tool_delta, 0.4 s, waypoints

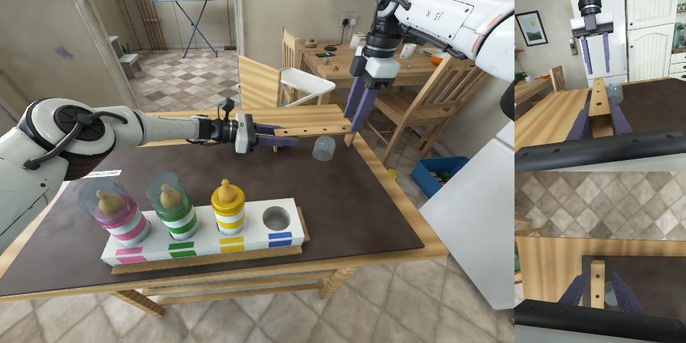R 265 301 493, 1 100 1, -3 1 -100, 56. L 103 352 482, 98 19 11, 11 0 -99, 36. Base. Head 0 46. Camera 1260, 0 72 70, 100 0 0

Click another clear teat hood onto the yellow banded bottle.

R479514499499500550506 L501500500498499501464 B500500500
